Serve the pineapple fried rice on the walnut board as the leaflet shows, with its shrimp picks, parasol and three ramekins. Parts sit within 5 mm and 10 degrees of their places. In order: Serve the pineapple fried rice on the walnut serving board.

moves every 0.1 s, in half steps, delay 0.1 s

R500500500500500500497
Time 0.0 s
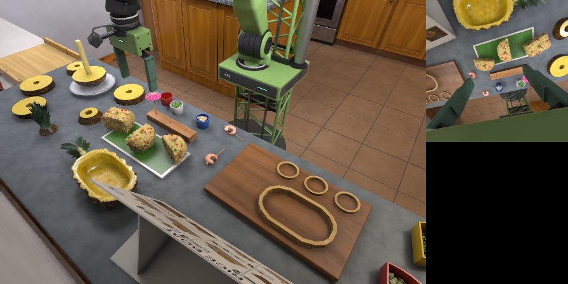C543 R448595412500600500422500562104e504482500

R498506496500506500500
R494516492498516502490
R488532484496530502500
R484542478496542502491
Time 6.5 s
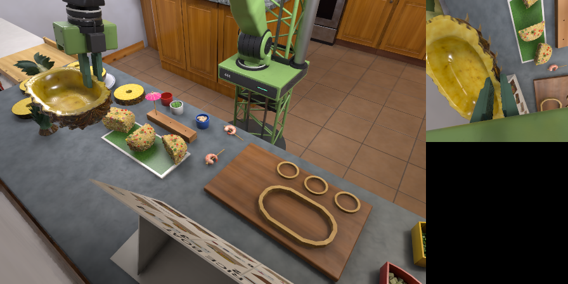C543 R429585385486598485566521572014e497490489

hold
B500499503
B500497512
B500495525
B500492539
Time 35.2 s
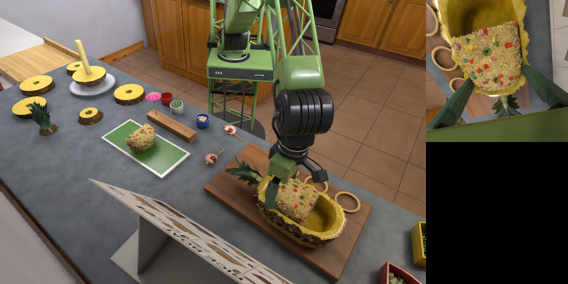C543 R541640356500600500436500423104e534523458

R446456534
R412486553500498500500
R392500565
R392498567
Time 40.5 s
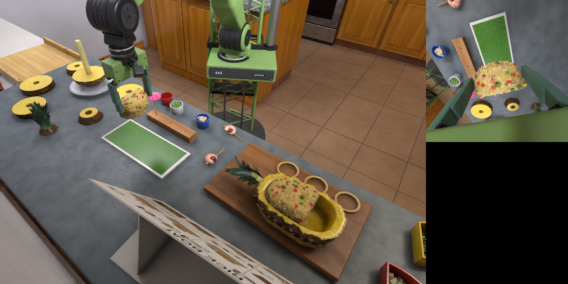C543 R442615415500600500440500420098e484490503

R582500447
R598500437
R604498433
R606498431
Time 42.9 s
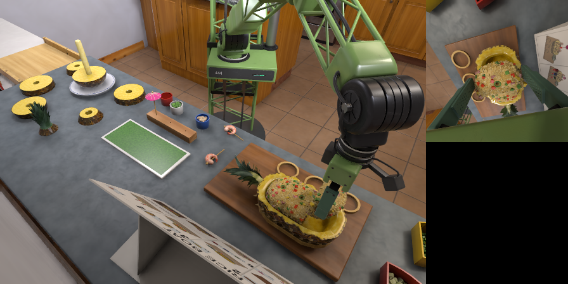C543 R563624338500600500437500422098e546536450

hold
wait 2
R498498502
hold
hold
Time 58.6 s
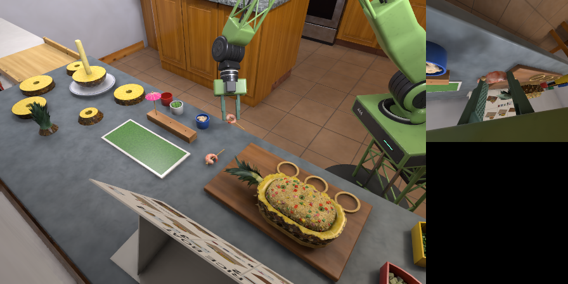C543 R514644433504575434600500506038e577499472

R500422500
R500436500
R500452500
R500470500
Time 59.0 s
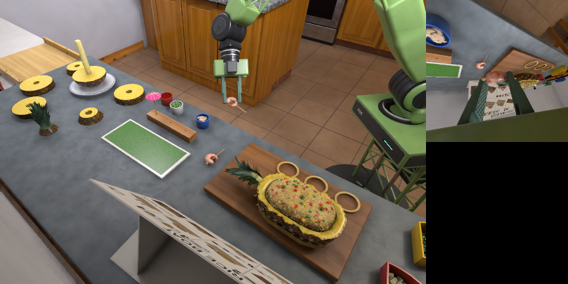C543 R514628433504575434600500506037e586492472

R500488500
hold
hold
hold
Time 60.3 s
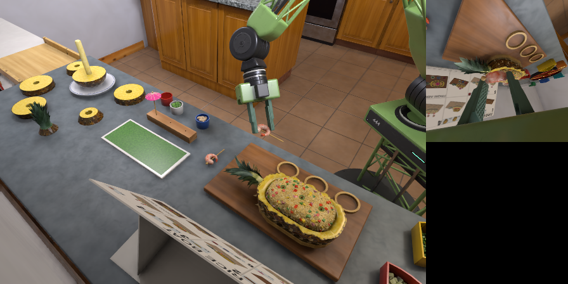C543 R541626380520575436596500530037e606492430

B486525553
B490519540
B494511525
hold
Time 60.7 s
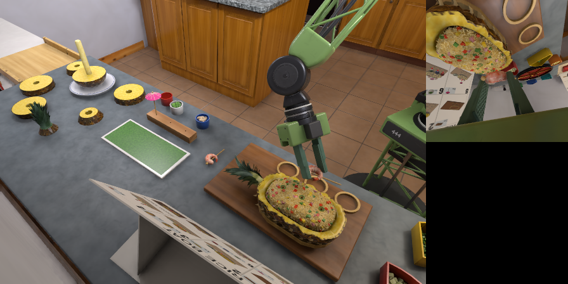C543 R563626348529575440590500543037e618491410

hold
hold
hold
hold
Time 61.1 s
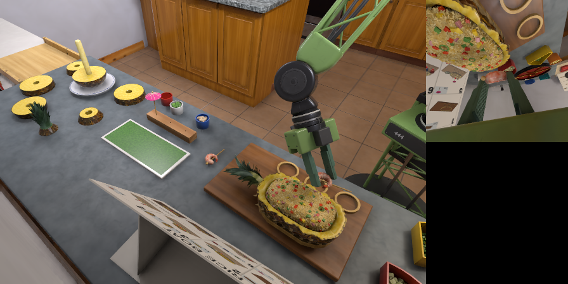C543 R564625347529575440590500544037e617492410

hold
R502496500500486504500
R504490498498470510500
R504486494496456514500
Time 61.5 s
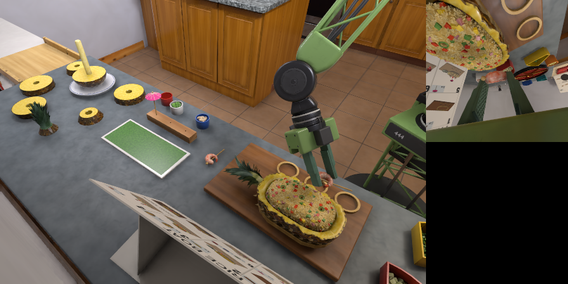C543 R564625347533575443585503553037e617492409

R504482494494448514500
R506482494490442514500
R506482496488440514500
R506482496486440512500
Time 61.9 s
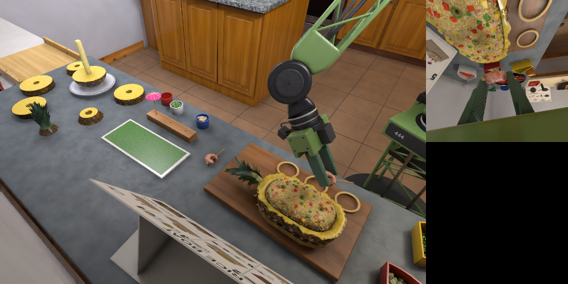C543 R566621346546576454555516582037e616494406

R506482496484440508500
R506482496482440506500
R506484498482440506500
R504488498480442504500
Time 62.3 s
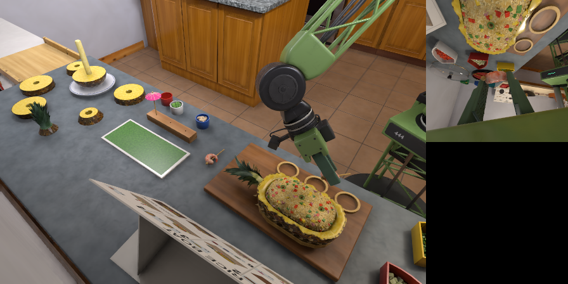C543 R567617345559574469513530595037e612498401

R504490498480442502500
R504494498480440502500
R504496500478440500500
R502498500478442498500
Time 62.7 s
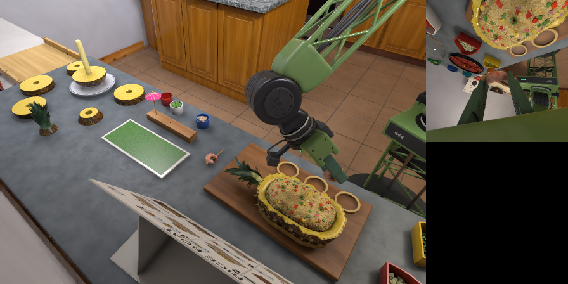C543 R568615345568572486471545585037e609502394

R502500500480442498500
R504500500480442498500
R502500500478442496500
R500500502478440494500
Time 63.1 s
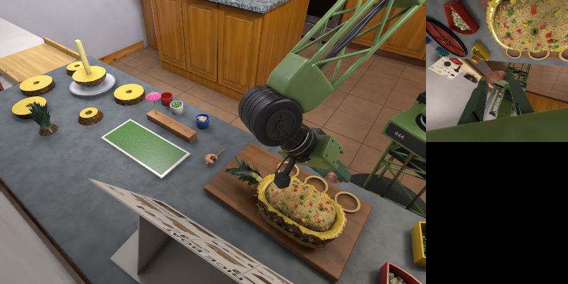C543 R568615345572569505441557557037e607506387

R498500500478440492500
R500500500480442492500
R498498502480442490500
R498498500480442488500
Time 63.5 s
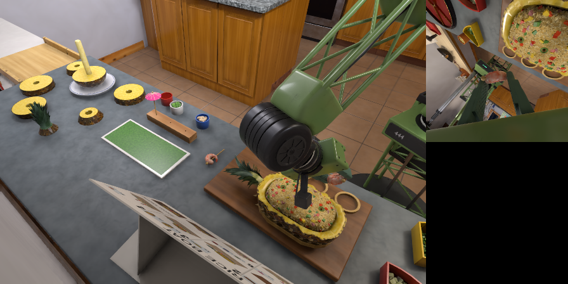C543 R568615345569567526428568517037e607510380

R496500498480442486500
R498500500480442486500
R496500500482442484500
R496498500482442484500
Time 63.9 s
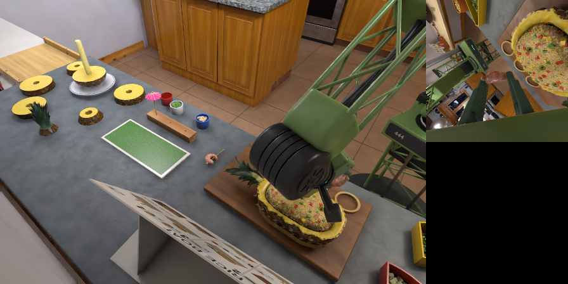C543 R567615345562565545438575476037e609512373

R494500498482442482500
R494498498484444480500
R492500496486444478500
R494498498488442478500
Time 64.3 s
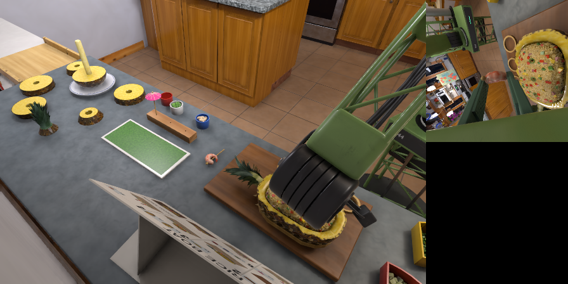C543 R565614345549563560467577446037e612513367

R494498498488442478500
R492498496490444476500
R490500496492444474500
R492502494494442474500
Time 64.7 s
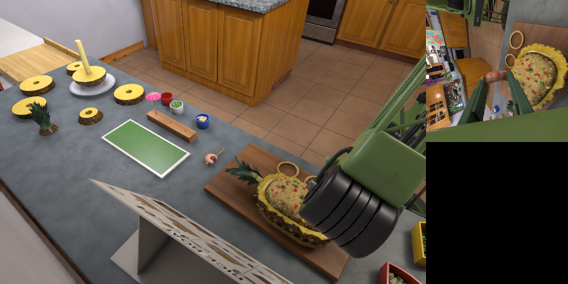C543 R564614344532561573507575434037e617513362

R492504494496444474500
R492508490498446472500
R490512490500448472500
R492512490502456478500
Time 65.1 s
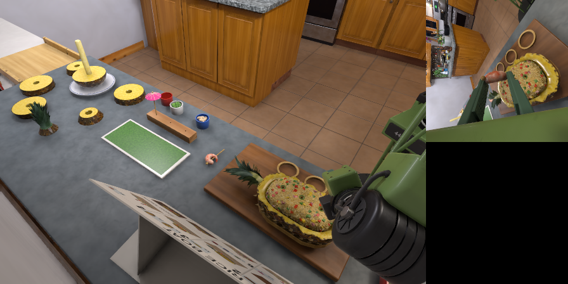C543 R562616342512557581548568445037e622513357

R494510492504468484500
R498508494502482490500
R500502498
hold
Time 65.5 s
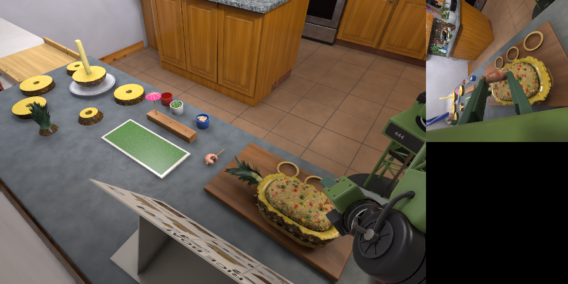C543 R561617341504555583561564454037e623513354

hold
hold
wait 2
R500500502
hold
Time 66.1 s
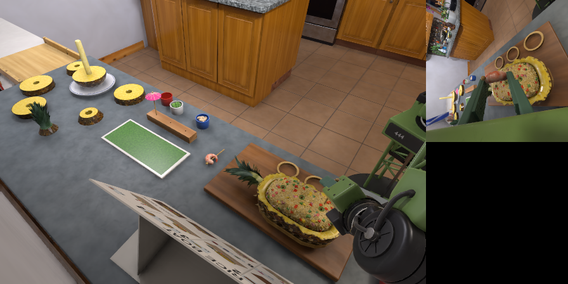C543 R561617341504555583561564454037e623513354

hold
hold
R500516500
R498532500
R498542500
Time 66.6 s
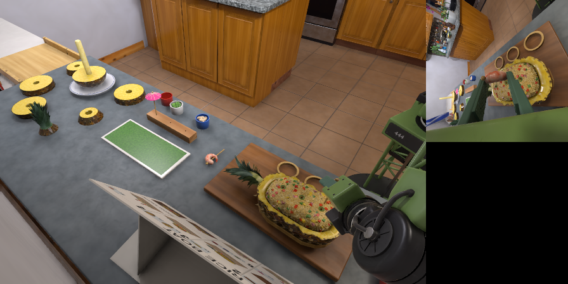C543 R561619341504555583561564454037e622514354

R498540502
R500534502
R500526500
R500518500
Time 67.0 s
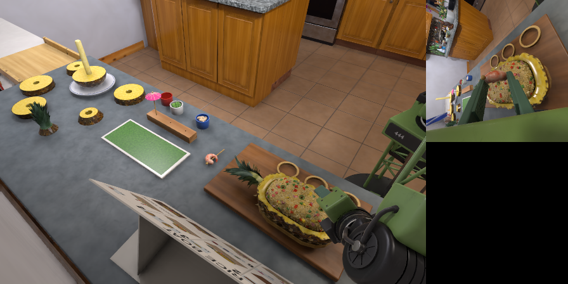C543 R561627342504555583561564454038e620518351

R500510500
R500504500
hold
hold
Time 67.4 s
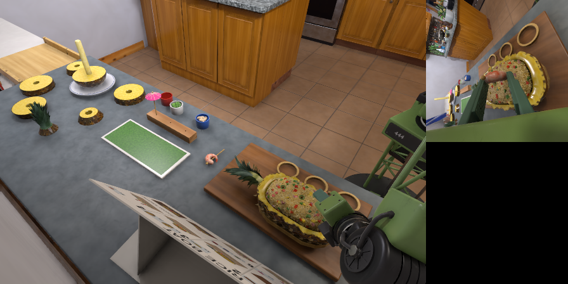C543 R561629341504555583561564454037e619519351

R500500500500498500510
hold
hold
hold
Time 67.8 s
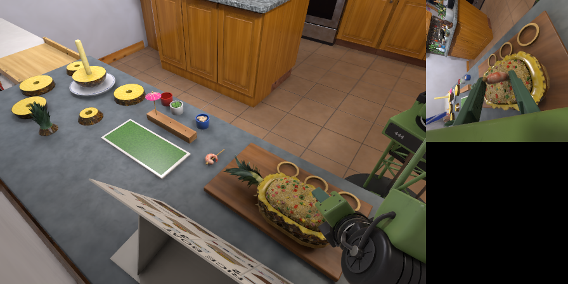C543 R561629341504555583561564455047e620518351

hold
hold
R498486480
R498470462
R498454458
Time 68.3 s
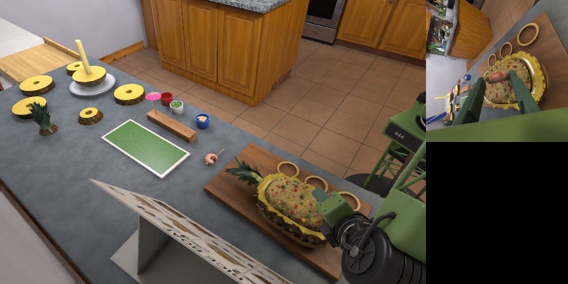C543 R561626337504555583561564454047e621519350

R496444470500504502500
R484442496500518512500
R472452524498532522500
R464472542500544530500
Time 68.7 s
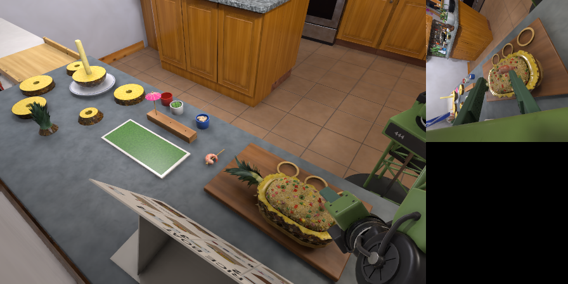C543 R558616335508556582553568449047e620516353

R464490546502550534500
R464502544504552534500
R466500546506552534500
R464502544510552532500
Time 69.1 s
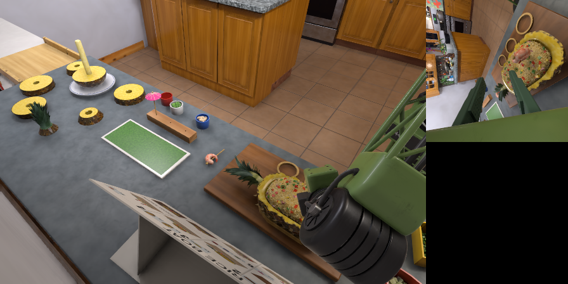C543 R551613344523559577513577437047e611518361

R462502544512554532500
R462502544514554532500
R464498544516552532500
R464502542518550530500
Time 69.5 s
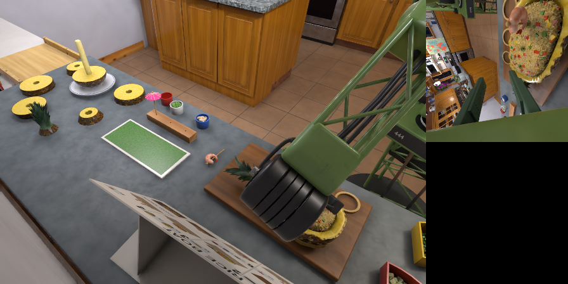C543 R541614355540560569465580451047e601522369

R464502542518550530500
R462500542518552530500
R462500542520552530500
R462502544522550530500
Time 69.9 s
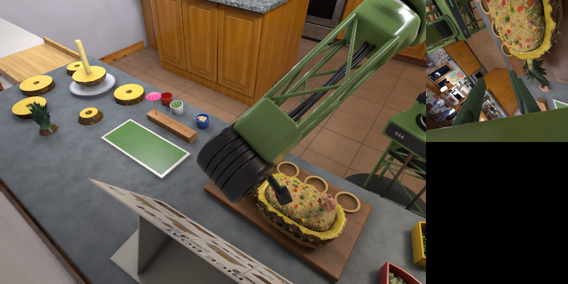C543 R533614364551562560434572481047e592526377

R462502542522550530500
R462502540522552528500
R460502542522552526500
R460502542524552526500
